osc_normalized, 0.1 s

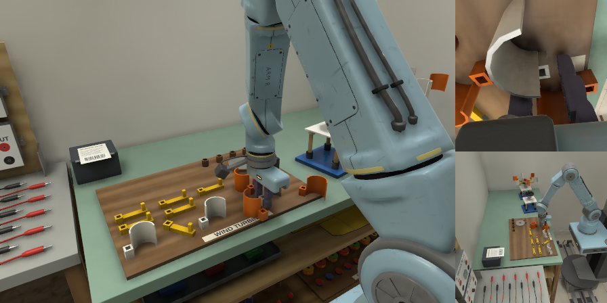R 448 -52 27, 0 0 -100, -100 -3 0, 25. Base. Camera -38 291 417, 80 -43 -42, -48 -87 -3

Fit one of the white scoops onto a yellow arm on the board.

[0.005, 0.003, -0.004, -0.014, -0.001, -0.002, 0.79, 0.000, 0.000, 0.000]
